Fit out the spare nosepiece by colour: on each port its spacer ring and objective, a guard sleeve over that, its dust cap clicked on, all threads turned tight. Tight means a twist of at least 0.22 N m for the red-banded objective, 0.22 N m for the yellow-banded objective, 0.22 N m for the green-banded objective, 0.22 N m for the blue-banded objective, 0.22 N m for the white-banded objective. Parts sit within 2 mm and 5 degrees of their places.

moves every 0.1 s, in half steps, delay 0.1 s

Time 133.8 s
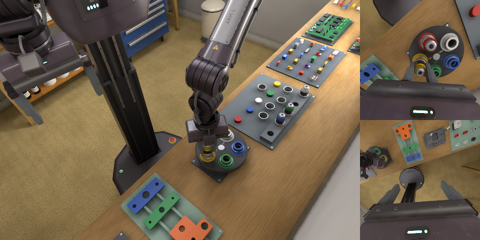C549 R436585334500600500417500444110e363503347 L504665357500600500599500513027e537559412

hold
L499498502500502500500
L499498502500526500500
L499498502500552500500
L499498504500564500500
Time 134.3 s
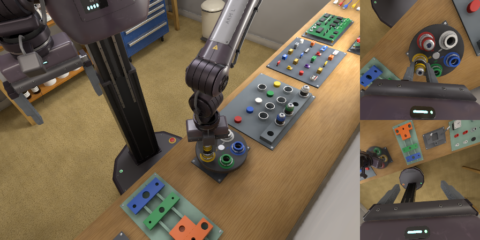C549 R436585334500600500417500444110e363503347 L504665357500600500600500500027e537559412

L499498504498562499500
L499498502498540499500
L499498502500516500500
hold
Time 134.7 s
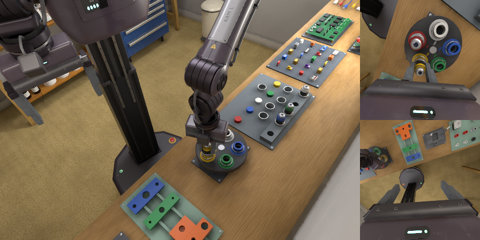C549 R436585334500600500417500444110e363503347 L504665357500600499594500467027e537556411

hold
L499498504500504500511
hold
L499498504500502500500
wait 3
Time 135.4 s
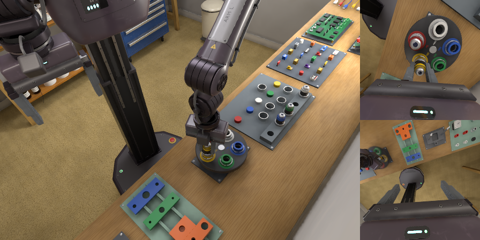C549 R436585334500600500417500444110e363503347 L504665357500600499594500466027e536556411

hold
hold
hold
hold
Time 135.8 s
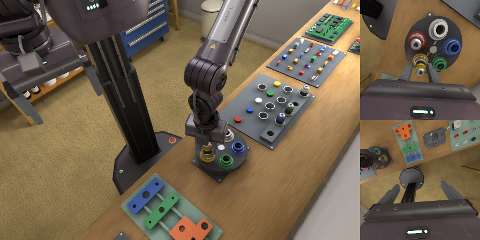C549 R436585334500600500417500444110e363503347 L503665357500600499594500465038e536556411

L502494501
L501482502
L503464505500492500500
L507444506500480500500
L519442514500458500500e519472522
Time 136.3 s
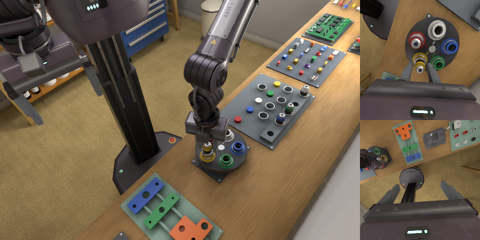C549 R436585334500600500417500444110e363503347 L504661357500600499595500467038e537554412

L537456525500426500500
L556476536500406500500
L577492546500398500500
L587498553500396500500
